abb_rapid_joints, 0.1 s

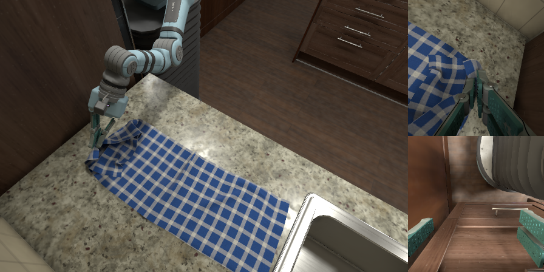R joints -16 13 125 13 -108 8, 222 -252 706, 0 0 -100, 0 100 0, 120. L joints 54 21 71 21 -84 -155, 637 352 975, 67 -1 -74, 39 -85 36, 2. Torso joints 301. Camera 747 768 1527, -46 -28 -85, -57 82 3
T_ROB_R: MoveAbsJ [-15.9,13.1,125.1,13.2,-108.3,7.9], vmax, fine, tool0;
T_ROB_R: g_MoveTo 120.0;
T_ROB_L: MoveAbsJ [53.6,21.1,71.2,21.4,-84.1,-155.0], vmax, fine, tool0;
T_ROB_L: g_MoveTo 2.1;
Set_torso [301.1];

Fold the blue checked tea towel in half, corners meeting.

T_ROB_R: MoveAbsJ [-15.9,12.9,125.2,13.0,-108.4,7.8], vmax, fine, tool0;
T_ROB_L: MoveAbsJ [53.7,18.3,70.1,21.7,-83.4,-154.5], vmax, fine, tool0;
T_ROB_L: g_MoveTo 0.0;
